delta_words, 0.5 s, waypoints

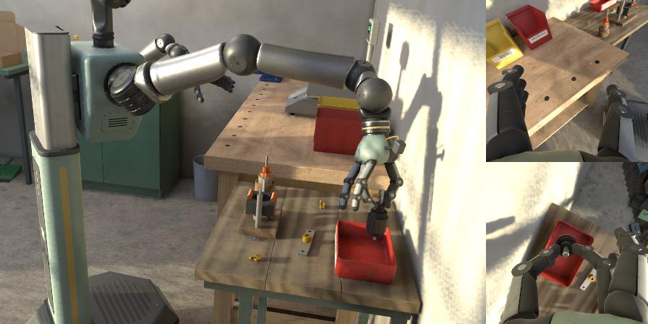R 325 443 944, 10 93 -36, -94 -3 -34, 15, tips 0 -19 144, 23 78 145, 0 14 146, -23 78 145. L -81 416 1794, 67 48 -56, -72 25 -65, 126, tips 0 76 145, 23 -74 147, 0 -74 147, -23 -74 147. Camera 621, 2 36 93, 100 -5 0

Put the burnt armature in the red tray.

R right 14 down 18 near 10 cw 2 tipright 1 close 15t500521490i500500500m500467481r500500500 L left 1 tipaway 0
